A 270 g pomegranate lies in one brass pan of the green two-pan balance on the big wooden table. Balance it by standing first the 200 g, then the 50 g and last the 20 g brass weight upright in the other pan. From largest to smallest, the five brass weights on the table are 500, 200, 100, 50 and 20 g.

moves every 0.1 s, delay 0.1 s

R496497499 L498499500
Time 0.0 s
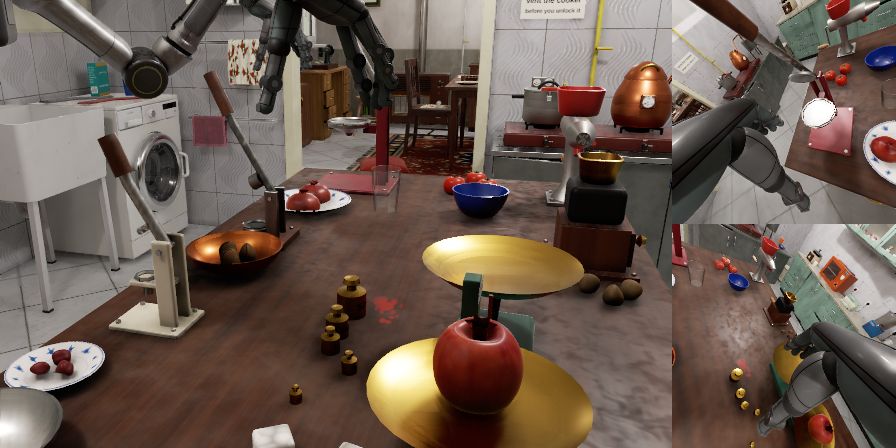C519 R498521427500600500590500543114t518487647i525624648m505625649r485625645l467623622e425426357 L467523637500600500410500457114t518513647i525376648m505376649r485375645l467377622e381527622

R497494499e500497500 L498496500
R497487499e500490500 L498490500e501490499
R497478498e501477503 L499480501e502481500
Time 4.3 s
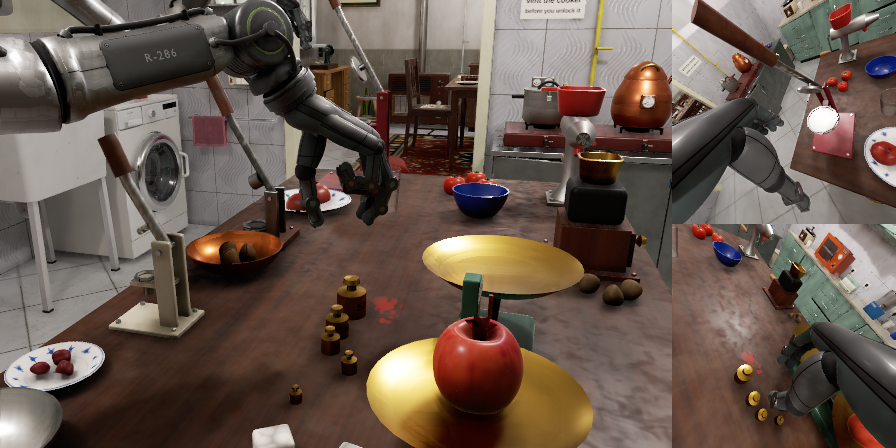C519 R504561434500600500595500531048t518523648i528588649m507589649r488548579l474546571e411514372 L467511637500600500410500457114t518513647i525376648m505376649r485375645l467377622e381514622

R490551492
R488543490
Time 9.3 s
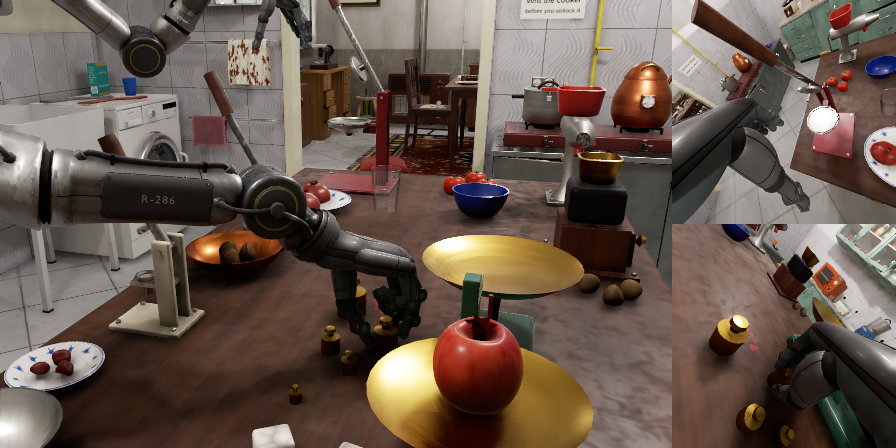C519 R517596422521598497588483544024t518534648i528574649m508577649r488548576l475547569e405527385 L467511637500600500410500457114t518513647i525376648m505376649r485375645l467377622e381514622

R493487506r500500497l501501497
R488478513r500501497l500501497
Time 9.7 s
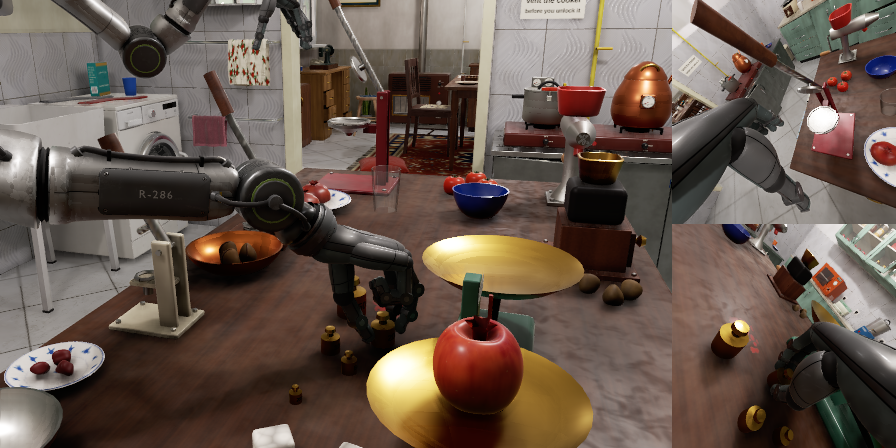C519 R516594423521598497588483544023t518534648i528574649m507576649r488548572l475548565e404527384 L467511637500600500410500457114t518513647i525376648m505376649r485375645l467377622e381514622

R484450534500503500500m500492497r500501497l500501497
R492443535500504500500
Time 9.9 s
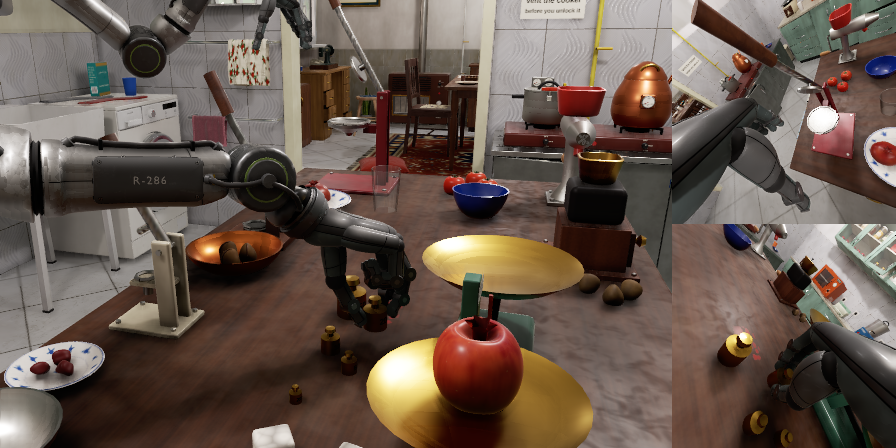C519 R513588427521598496588483544023t518534648i528574649m507576649r488548570l475548564e402527383 L467511637500600500410500457114t518513647i525376648m505376649r485375645l467377622e381514622

R502442532500504500500
R517444524500505500500r500501498l500501499
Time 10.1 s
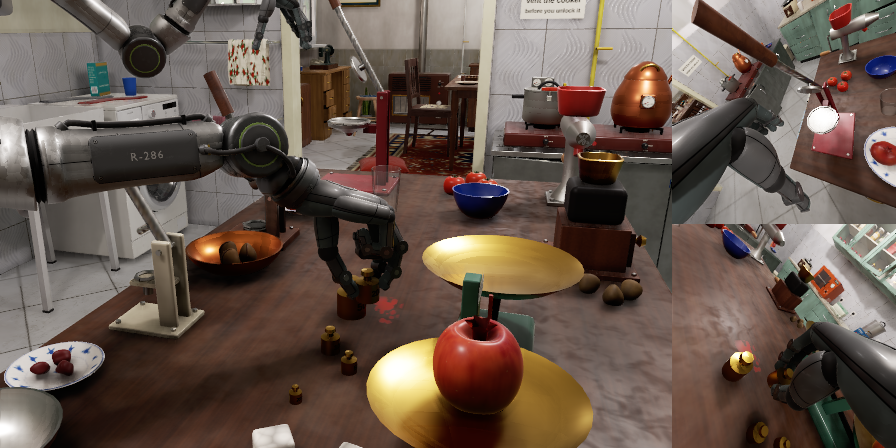C519 R512580432521598496589482542023t518534648i528574649m507576649r488549569l474549562e402527382 L467511637500600500410500457114t518513647i525376648m505376649r485375645l467377622e381514622

R530449515500505500500
R544457504500505500500
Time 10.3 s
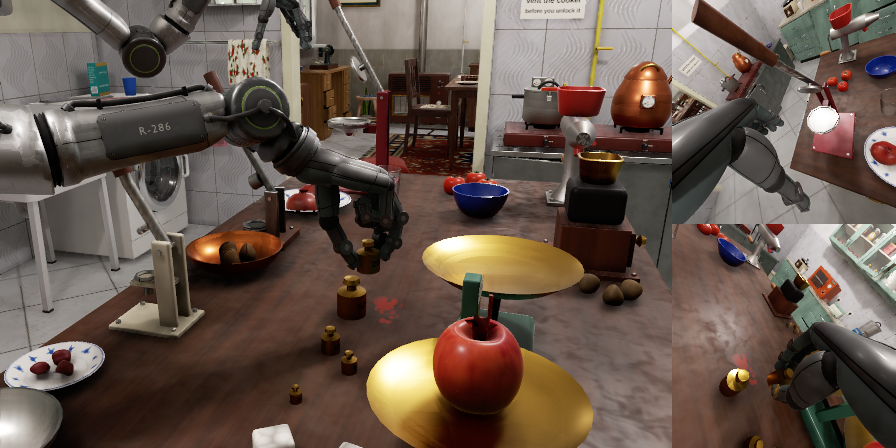C519 R513572437521598496590482539023t518534648i528574649m507576649r488549568l474549561e406526383 L467511637500600500410500457114t518513647i525376648m505376649r485375645l467377622e382514622

R554464495500505500500r499502499
R562473488500506500500
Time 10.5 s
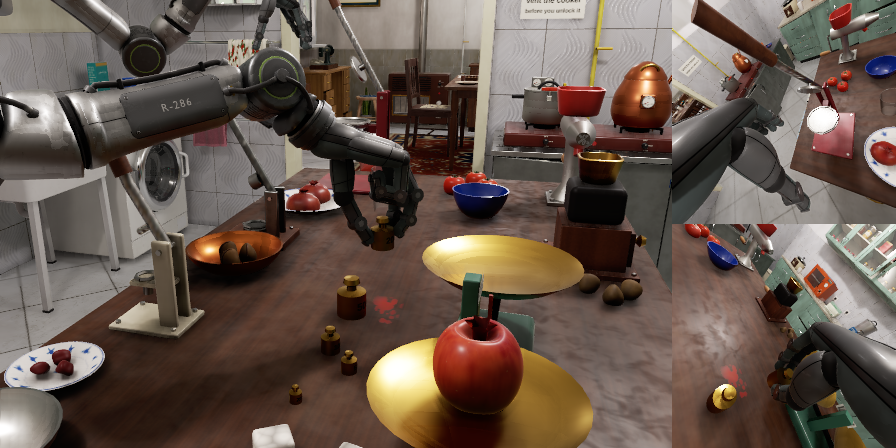C519 R519565438521598495591482537023t518534648i528574649m507576649r488550567l474549561e413523384 L467511637500600500410500457114t518513647i525376648m505376649r485375645l467377622e382514622

R565480484500506500500
R567488482500506500500
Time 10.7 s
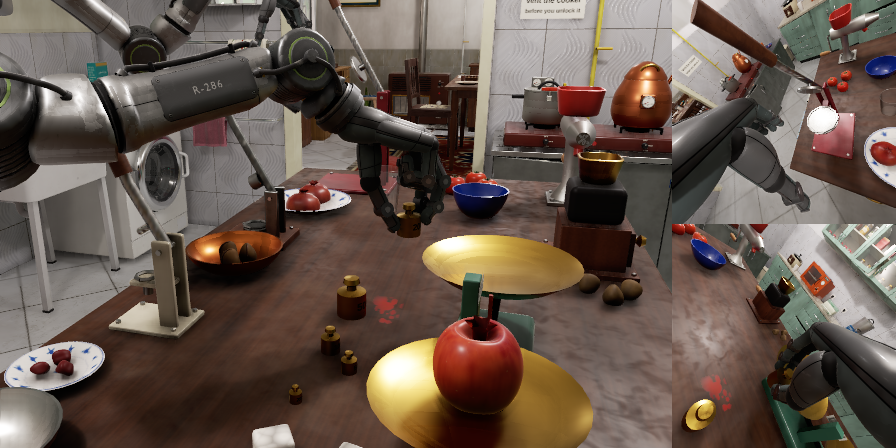C519 R528560437520598494592483534023t518534648i528574649m507576649r488551566l474550561e421520385 L467511637500600500410500457114t518513647i525376648m505376649r485375645l467377622e382514622

R566494483500505499500
R560501487500504499500
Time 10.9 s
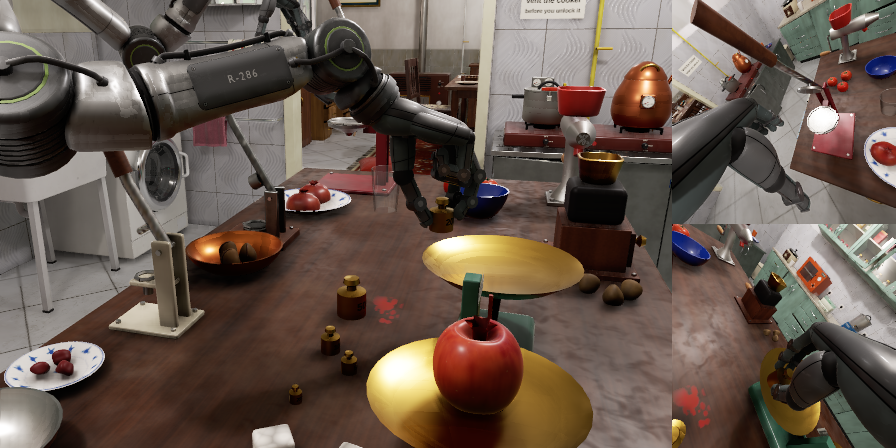C519 R539558434520598494593483531023t518534648i528574649m507576649r488551566l474550561e429517388 L467511637500600500410500457114t518513647i525376648m505376649r485375645l467377622e381514622

R551507492
R535512499
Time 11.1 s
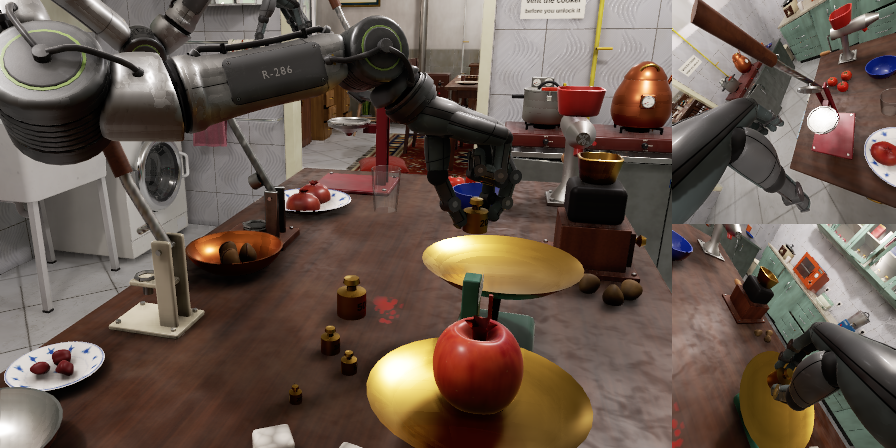C519 R549558431519598494594483529023t518534648i528574649m507576649r488551566l474550561e436515392 L467511637500600500410500457114t518513647i525376648m505376649r485375645l467377622e381514622

R520513503
R508510504
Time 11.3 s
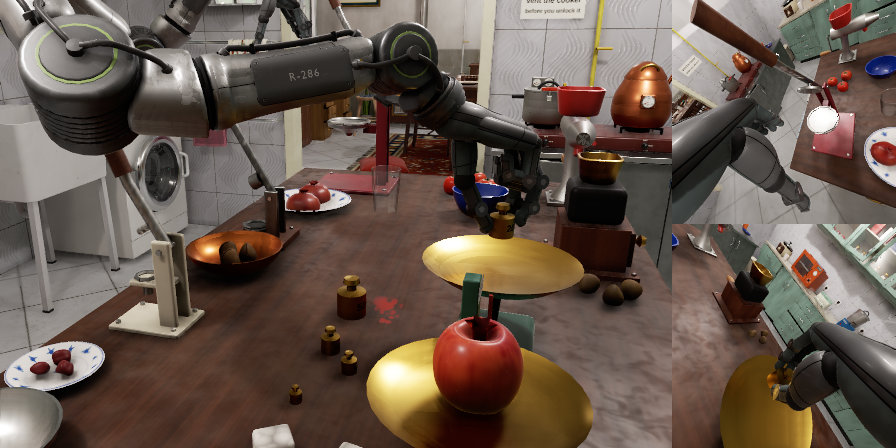C519 R555560431519598494594483528023t518534648i528574649m507576649r488551566l474550561e441514397 L467511637500600500410500457114t518513647i525376648m505376649r485375645l467377622e381514622

hold
hold
